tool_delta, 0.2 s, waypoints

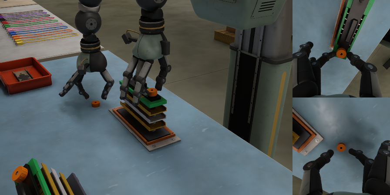R -172 448 929, 0 100 -1, -99 0 10, 39, tips 0 -30 145, 23 101 131, 0 27 146, -23 102 129. L 10 345 752, 0 100 0, 72 0 70, 27, tips 0 23 145, 23 -78 144, 0 -21 146, -23 -79 144. Base. Camera 488, -1 45 90, 100 1 0

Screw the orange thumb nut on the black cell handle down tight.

R500500500500500500499t500500500i500502498m500500500r500500501 L500500492501501450505t500502500i500493497m500498500r500493497 B500500500
